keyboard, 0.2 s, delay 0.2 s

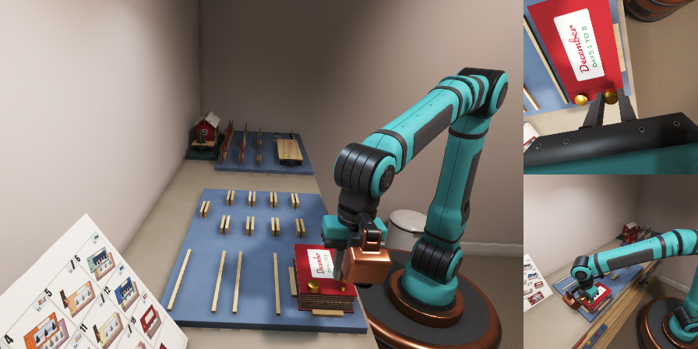R 190 429 534, 0 100 0, 100 0 0, 24. Base. Camera 532, 2 38 92, 100 -5 0

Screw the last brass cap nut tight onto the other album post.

> f2 s2 x6
